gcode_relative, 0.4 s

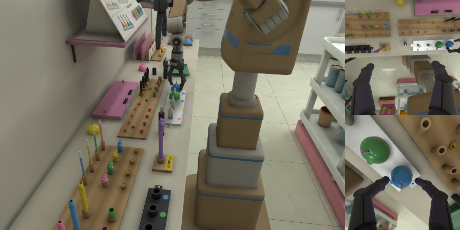R 319 -166 58, 0 0 -100, 72 -70 0, 58, tips 0 -38 146, 0 36 147. L 342 226 409, 0 0 -100, 0 -100 0, 126, tips 0 75 146, 0 -74 147. Base. Camera 209 1150 677, 8 -85 -52, -99 -11 3

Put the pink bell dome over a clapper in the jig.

T1 G91 G1 X23.2 Y-31.8 Z60.6 A-0.4 B-4.6 C-8.4 S71.5
T1 M100 (thumb) 0.0 -4.0 0.0
T1 M100 (index) 0.0 4.7 0.0
